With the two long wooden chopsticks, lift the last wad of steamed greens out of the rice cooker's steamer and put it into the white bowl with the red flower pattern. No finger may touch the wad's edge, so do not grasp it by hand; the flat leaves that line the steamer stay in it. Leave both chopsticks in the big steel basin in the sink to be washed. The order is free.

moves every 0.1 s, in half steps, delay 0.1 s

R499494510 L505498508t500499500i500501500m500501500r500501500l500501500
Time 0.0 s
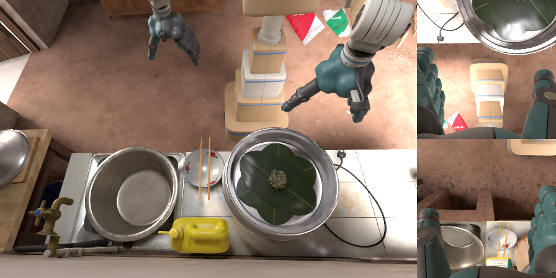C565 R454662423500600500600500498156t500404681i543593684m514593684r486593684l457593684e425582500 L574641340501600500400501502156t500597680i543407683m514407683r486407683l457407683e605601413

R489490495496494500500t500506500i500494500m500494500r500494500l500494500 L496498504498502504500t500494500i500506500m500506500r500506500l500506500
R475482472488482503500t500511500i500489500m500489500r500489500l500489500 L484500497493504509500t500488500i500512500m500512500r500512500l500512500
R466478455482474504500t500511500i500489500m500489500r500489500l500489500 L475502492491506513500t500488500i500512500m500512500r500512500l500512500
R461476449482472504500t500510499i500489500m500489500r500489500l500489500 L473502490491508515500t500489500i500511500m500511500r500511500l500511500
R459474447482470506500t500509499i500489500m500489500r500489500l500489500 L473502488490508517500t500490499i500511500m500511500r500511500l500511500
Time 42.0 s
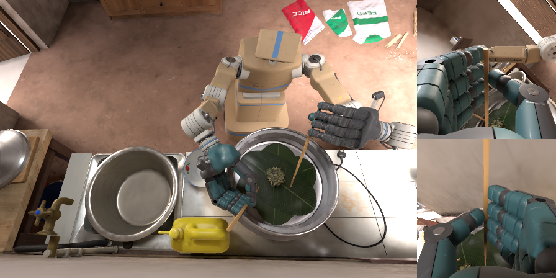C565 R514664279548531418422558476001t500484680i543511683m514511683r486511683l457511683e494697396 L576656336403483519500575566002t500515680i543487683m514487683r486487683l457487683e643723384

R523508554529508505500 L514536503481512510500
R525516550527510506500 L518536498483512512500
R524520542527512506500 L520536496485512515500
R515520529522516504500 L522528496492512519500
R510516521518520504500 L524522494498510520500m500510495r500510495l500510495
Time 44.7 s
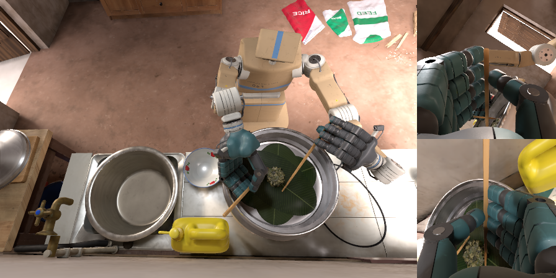C565 R519674291523560423420557521001t500484680i543511683m514511683r486511683l457511683e503700393 L588671332417462540492580559002t500515680i543487683m514487683r486487683l457487683e640728383

R508504499500500498500 L493506517
R510502499 L491504515
R508500499 L491500515
R508498497 L491498515
R508498497 L493496513
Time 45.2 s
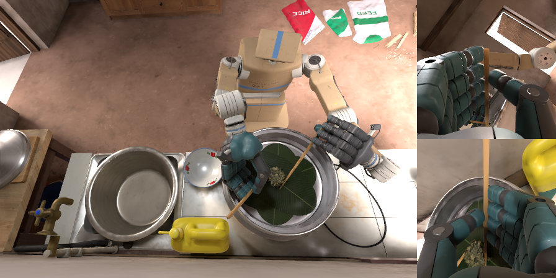C565 R522675290524559423421558520001t500484680i543511683m514511683r486511683l457511683e505700393 L586672335417462541492580559002t500515680i543487683m514487683r486487683l457487683e642735382

R508498499 L493498511
R506498499 L493498511
R506498499 L495498511
hold
hold
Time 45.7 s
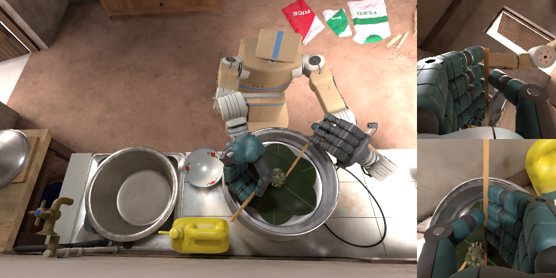C565 R524675288524559423421558520001t500484680i543511683m514511683r486511683l457511683e506699393 L584672336417462540492580559002t500515680i543487683m514487683r486487683l457487683e642737382

hold
hold
hold
hold
hold
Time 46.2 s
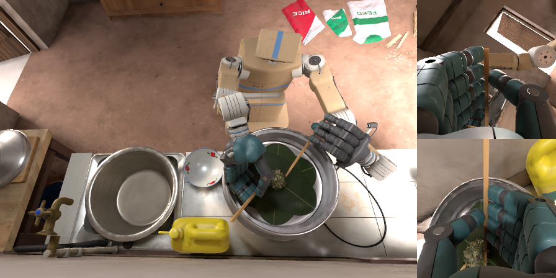C565 R524675288524559423421558520001t500484680i543511683m514511683r486511683l457511683e506699393 L584672336417462540492580559002t500515680i543487683m514487683r486487683l457487683e642737382

hold
R502498504 L497496506
L497496508
R503496506 L497494510
R503494506 L499494508
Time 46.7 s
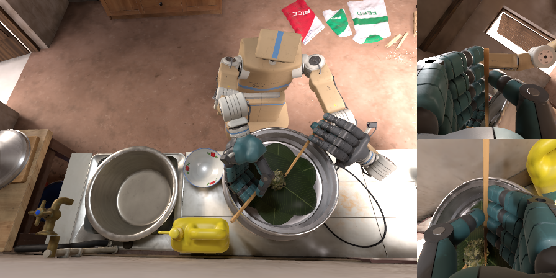C565 R524675288524559423421558520001t500484680i543511683m514511683r486511683l457511683e506699393 L583672337417462540492580559002t500515680i543487683m514487683r486487683l457487683e642737382

R501490506 L499490508
R499488508 L499488508
R499488510500500500500 L497486508
R499488508 L497486508
R499488508 L499486508
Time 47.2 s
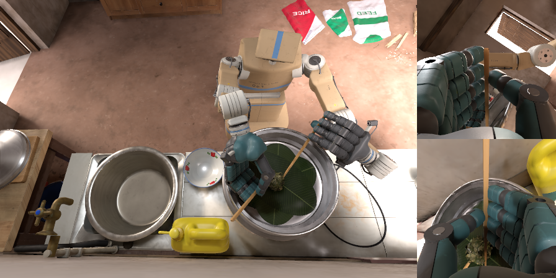C565 R524673288524559423421558520001t500484680i543511683m514511683r486511683l457511683e507695395 L583669337417462541492580559002t500515680i543487683m514487683r486487683l457487683e641736382

R499488508 L499488508
hold
R501498508
hold
hold
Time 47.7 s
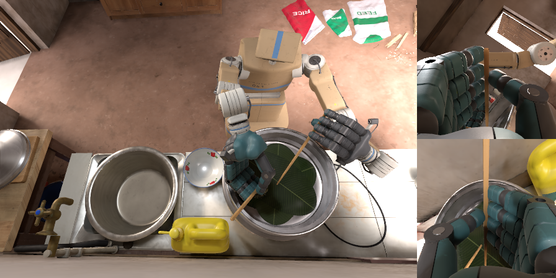C565 R524671289524559423421558520001t500484680i543511683m514511683r486511683l457511683e508693396 L583668338417462541492580559002t500515680i543487683m514487683r486487683l457487683e641735382

hold
hold
hold
R493476507488500499500
R485454507476500498500
R477442508470502497500
